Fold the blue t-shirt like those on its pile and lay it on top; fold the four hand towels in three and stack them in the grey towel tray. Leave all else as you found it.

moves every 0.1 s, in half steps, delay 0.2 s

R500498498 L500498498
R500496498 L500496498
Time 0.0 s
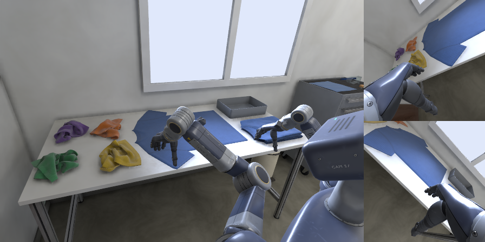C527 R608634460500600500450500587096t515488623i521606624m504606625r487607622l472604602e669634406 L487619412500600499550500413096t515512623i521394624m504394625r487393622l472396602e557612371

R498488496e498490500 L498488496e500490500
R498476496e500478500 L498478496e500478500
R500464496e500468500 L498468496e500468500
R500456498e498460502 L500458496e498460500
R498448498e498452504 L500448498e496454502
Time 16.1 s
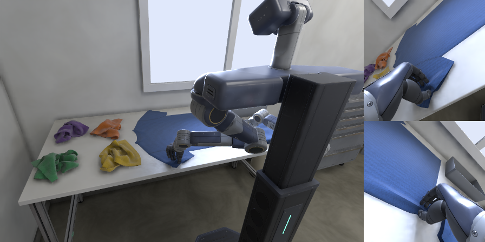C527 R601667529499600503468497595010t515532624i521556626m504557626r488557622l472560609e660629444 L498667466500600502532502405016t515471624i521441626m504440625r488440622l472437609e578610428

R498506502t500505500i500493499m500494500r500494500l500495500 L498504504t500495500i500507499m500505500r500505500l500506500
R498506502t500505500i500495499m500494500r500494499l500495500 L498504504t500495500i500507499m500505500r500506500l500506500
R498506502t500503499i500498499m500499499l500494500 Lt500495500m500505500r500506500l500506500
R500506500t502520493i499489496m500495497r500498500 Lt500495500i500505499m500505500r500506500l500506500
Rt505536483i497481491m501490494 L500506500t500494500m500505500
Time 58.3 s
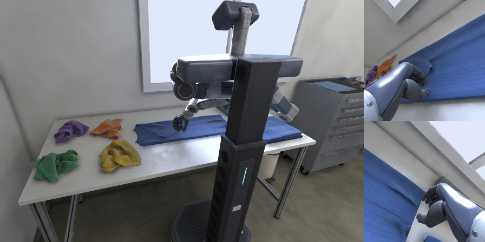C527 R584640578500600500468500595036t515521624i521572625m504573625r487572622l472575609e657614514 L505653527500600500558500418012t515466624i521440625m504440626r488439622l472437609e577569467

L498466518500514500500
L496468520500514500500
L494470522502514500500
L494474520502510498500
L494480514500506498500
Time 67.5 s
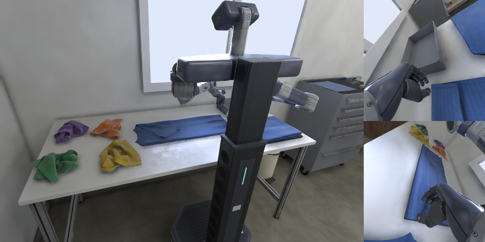C527 R594651554498600500400498494036t515521624i521572625m504573625r487572622l472575609e672593502 L577649606502600501423502436012t515466624i521440625m504440626r488439622l472437609e505599531

hold
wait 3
L498496496
hold
hold
hold
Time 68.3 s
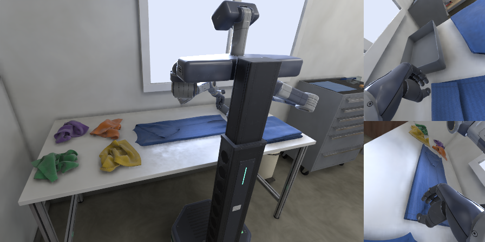C527 R594651554498600500400498494036t515521624i521572625m504573625r487572622l472575609e671593502 L576649606502600501423502436012t515466624i521440625m504440626r488439622l472437609e505599531

R498504500t500499500i500501500r500501500l500501500 L498504494500502500500t500508500i500492500m500492500r500492500l500492500
R496510500500498500500 L498510492502504500500t500513500i500487500m500487500r500489500l500487500
R494514502500496500500 L498518490502508500500r500489500l500490500
R492518504500496498500 L498524488500510500500l500494500
R492522502500496498500e496506518 L498526488500512500500
R494524502502496500500e496506512 L498528490500512500500
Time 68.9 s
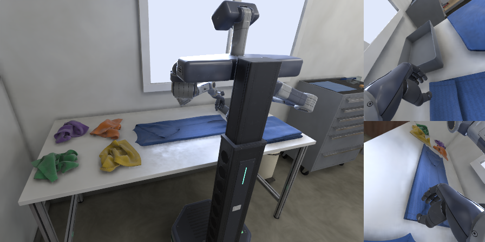C527 R593655555498600500400498492038t515520624i521573625m504573625r487573622l472576609e671595504 L576653605501600501420502440036t515479624i521427625m504427626r488427622l472425610e504601530

R498524500502496500500 L500530492500510500500
R500526498 L500530494500506500500
R498524498 L498528496500504498500
R498522498 L498524498
R498518498 L498518498502502500500
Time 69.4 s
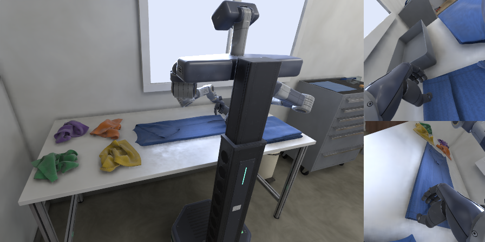C527 R593662556498600500401498489038t515520624i521573625m504573625r487573622l472576609e669597506 L576661603502600501415502447038t515479624i521427625m504427626r488426622l472424610e507603529

R500512498 L500514496
hold
hold
L498498498
R498500498
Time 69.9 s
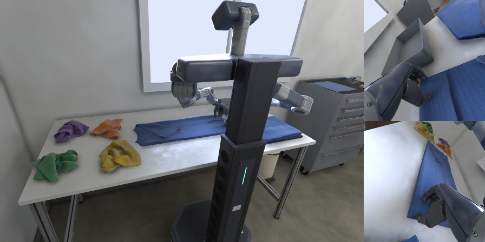C527 R593665556498600500401498489038t515520624i521573625m504573625r487573622l472576609e669599505 L576665603502600501415502447038t515479624i521427625m504427626r488426622l472424610e508604528

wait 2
R500500498 L498500498
R500504496 L498504498
R498506496 L500504496
R498504498 L500504496
R498504498 L498506498
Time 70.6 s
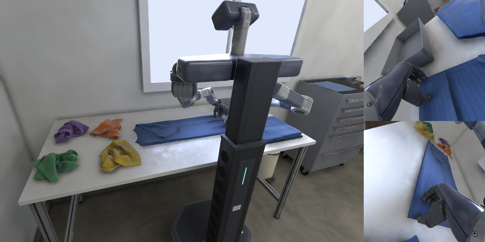C527 R593666555499600500401499489038t515520624i521573625m504573625r487573622l472576609e668599505 L576666604502600502415502447038t515479624i521427625m504427626r488426622l472424610e509604528

L498506498
R498504498m500501500 L500506496
L498508496
hold
hold
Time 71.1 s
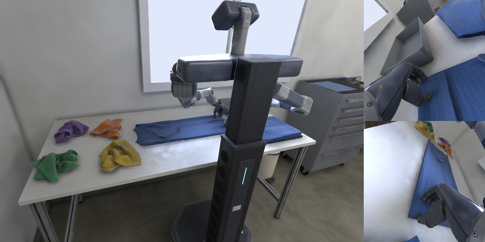C527 R593666555499600500401499489038t515520624i521573625m504573625r487573622l472576609e668599505 L576667604502600502415503447038t515480624i521427625m504427625r488426622l472424610e509604528

Lm501499500
L498508496i501499500
Lt499500500
Lm500499500
Rt501501501 Li500499500
Rm500501501
Rt500504500i500496500m500497500r500495500l500496500 Lt500496500i500503500m500503500r500504500l500502500
R494504496t500507500m500495500r500494500l500495500 L494508494t500495500i500504500m500504500r500505500l500503500
R490504494i500495500m500495500r500494500l500495500 L488508494i500504500m500504500r500505500
R488504494t500506500i500495500m500495500r500494500l500495500 L486508492t500495500i500504500m500504500r500505500l500504500
R486504494t501506499i500496500m500495500r500494500l500495500 L484508492t500496500i500504500m500504500r500505500l500504500
R486504494t501506499i500495500m500495500r500494500l500495500 L484508492t500497500i500504500m500504500r500505500l500505500
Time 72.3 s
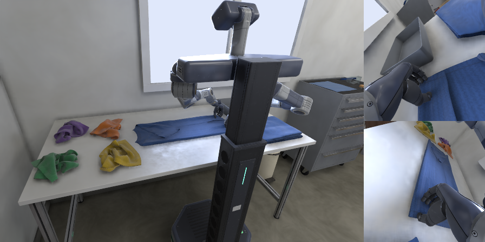C527 R592666555499600500401499489029t514525625i521568625m504568625r487567622l472570609e668599506 L576667603502600502415503447030t515476624i521431625m504431625r488431622l472427610e508605528

R488502494t501506500i500495500m500495500r500494500l500494500 L484508492t499497500i500504500m500504500r500505500l500506500
R492502496i500495500m500495500r500494500l501494500 Li500505500m499504500r500505500l500506499
Rt500505500i500495500m500495500r500494500l501494500 Lt499498500i500505500m499504500r500505500l500506499
R498504498t500506500i500495500m500495500r500494499l500494500 Lt499498501i500505500m500504501r500505500l500506500
R498506498t500507500i500495500m500495500r500494499l500495500 Li500506500m500504501r500505500
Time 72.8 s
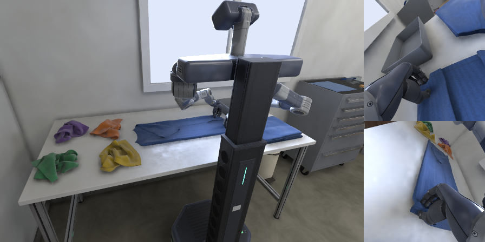C527 R589666554499600500401499489016t515530625i521561625m504560625r487557622l472561609e668600507 L573667603502600502415503447018t515469624i521436625m504437625r488440622l472436609e505606527

Rt500508500i500494500m500494500r500494500l500494500 Lt500497500i500506500m500505500r500505500l501505500
Rt501503499i500493500m500494500r500495500l500494500 Lt500495500i500507500m500506500r500506500l501506500
R500506498i500493499m500493499l500494500 L496508496t500494500i499507500m500506500r500506500l500505500
R500504498i500491498m500492499 Lt500494500i499508499m500506500r500506500l500505500
Rt501512497m500496498 L496508496t500493499i500510498m500507499l500505500
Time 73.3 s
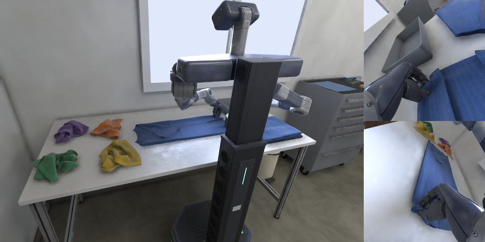C527 R589666554499600500401499489007t514532626i521555627m504554627r487548622l472552610e668600507 L573667603502600502415503447009t515466625i522442627m504444626r487448622l473445609e505606527

Rt503529489i499486494m501494495 Lt500497499i500509497m500507499l500504500
Rt506543479i497479489m501490493 L496508496t500494499i500505499m500502499
R500504498t507545474i496476487m501487493 Lt502477492i498512495m501506496
Rt506544475m502487493 Lt505461482i497520491m501510494
Lt507452472i497527486m501513492r500501499
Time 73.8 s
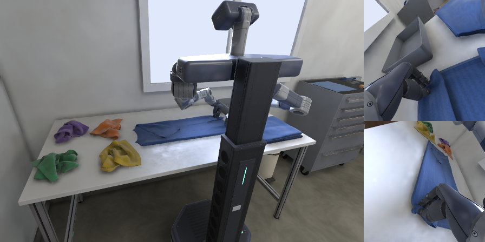C527 R589666554499600500401499489000t515537624i523551626m503552625r487547621l472549609e668600507 L573666603502600502415503447004t515466626i522448626m503448626r487452622l472451609e505606527

R500504498 Lt507454473
hold
Lm496513493
hold
hold
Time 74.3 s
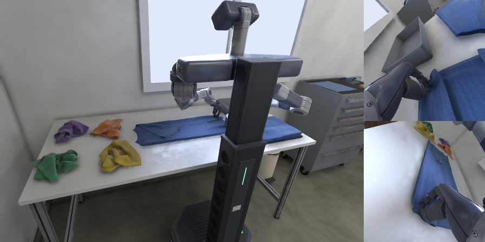C527 R589666554498600500401498489000t516538624i522552626m508552626r487547621l472549609e668600506 L573667603502600502415503447001t515463625i521448626m509448626r487452622l472451609e505606527

hold
R496492496 L494496496
R492480494 L490482494
R486466492500500498500i497474486 L484466492
R482454490 L480452492
R478448488500500498500 L476446490
R476446488500500496500 L472444488
R472448488 L470446488
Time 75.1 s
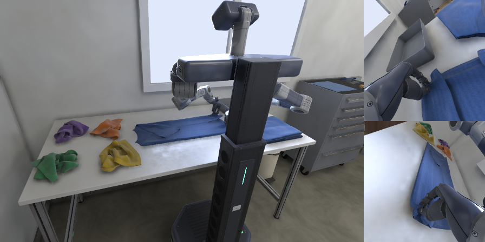C527 R586658553499600500401499489000t515538624i521552626m508553626r487547621l472549609e669597509 L569659602502600502415502447000t516463625i521448626m509448626r487452622l472451609e498607527

R470450488500500498500 L468450489498502498500
R466452487e499482538 L466450489
R464454485500500498500 L464452487500500498500
R460454485 L462454485e462496495
R458456483 L458456483502500498500e460496493
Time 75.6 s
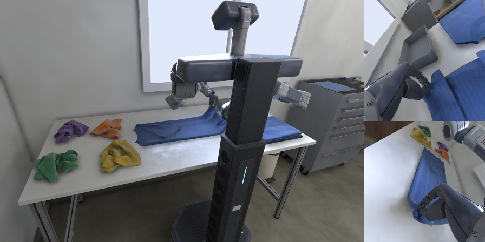C527 R578644550502600500401502489000t515538624i521552626m508553626r487547621l472549609e669592518 L561644599503600501415503448000t516463625i521448626m509448626r487452622l472451609e489606526

R454458483500500498500 L454458483
R454460483 L454460481500500498500
R454464483 L454464481500500498500
R452466483 L452466483
R450468481500500498500 L452468483500500498500
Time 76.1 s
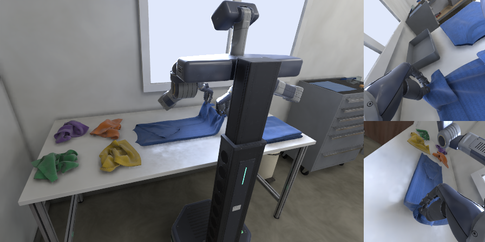C527 R566633546503600500401503489000t515538624i521552626m508553626r487547621l472549609e663590533 L549633595505600503415506448000t516463625i521448626m509448626r487452622l472451609e478606522

R450470481 L450468481
R448472481 L448470479502500498500
R448472481e447482561 L448472479
R450476481e445476557 L450476481
R454480481500500498500e443484551 L452480483500502498500
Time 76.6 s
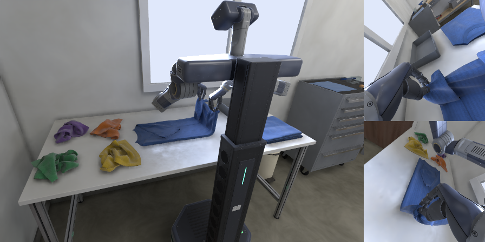C527 R553624541505600500401505489000t515538624i521552626m508553626r487547621l472549609e650586551 L536625590507600504415508448000t516463625i521448626m509448626r487452622l472451609e470608517

R462484485e451486541 L462484485
R472490488e464490527 L472490488500500500500
R486494492 L486494492
hold
R502500498
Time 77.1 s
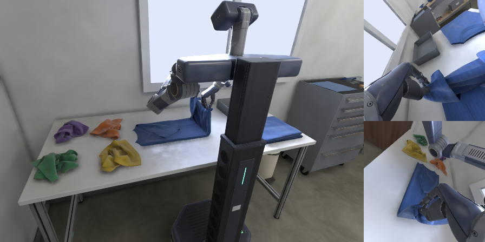C527 R542620538506600500401506489000t515538624i521552626m508553626r487547621l472549609e639582561 L525621587508600504415509448000t516463625i521448626m509448626r487452622l472451609e465608514

hold
hold
hold
hold
hold
